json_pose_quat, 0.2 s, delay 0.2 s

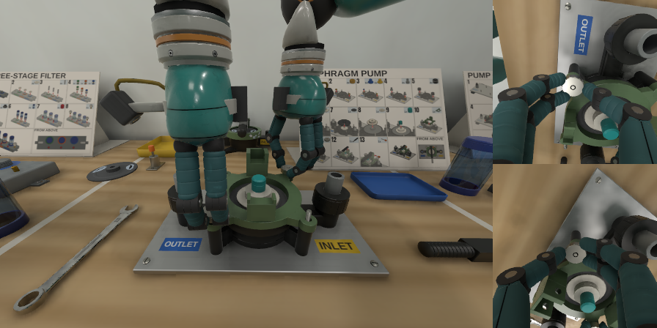R 477 -80 84, 1 0 -100, -82 -58 -1, 17, tips 0 -19 145, 12 14 146, -12 16 147. L 361 39 83, -1 -2 -100, 100 5 -1, 16, tips 0 17 145, 12 -18 147, -12 -13 146. Base. Head 0 25. Camera 200 0 215, 91 0 -42, 0 -100 0
{"right": {"position": [0.477, -0.080, 0.084], "rotation": [0.004, -0.888, 0.460, -0.005], "gripper": 0.017, "thumb": [0.000, -0.019, 0.145], "index": [0.012, 0.014, 0.146], "middle": [-0.012, 0.016, 0.147]}, "left": {"position": [0.361, 0.039, 0.083], "rotation": [0.001, 0.689, 0.725, -0.010], "gripper": 0.016, "thumb": [0.000, 0.017, 0.145], "index": [0.012, -0.018, 0.147], "middle": [-0.012, -0.013, 0.146]}, "base": [0.000, 0.000, 0.000], "head": [0.000, 0.438]}

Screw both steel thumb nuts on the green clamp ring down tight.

{"right": {"position": [0.476, -0.079, 0.084], "rotation": [0.005, -0.885, 0.466, -0.005], "gripper": 0.026, "thumb": [0.000, -0.023, 0.145], "index": [0.012, 0.019, 0.146], "middle": [-0.012, 0.021, 0.147]}, "left": {"position": [0.361, 0.040, 0.094], "rotation": [0.000, 0.693, 0.721, -0.010], "gripper": 0.028, "thumb": [0.000, 0.023, 0.145], "index": [0.012, -0.022, 0.147], "middle": [-0.012, -0.023, 0.146]}, "head": [0.002, 0.437]}
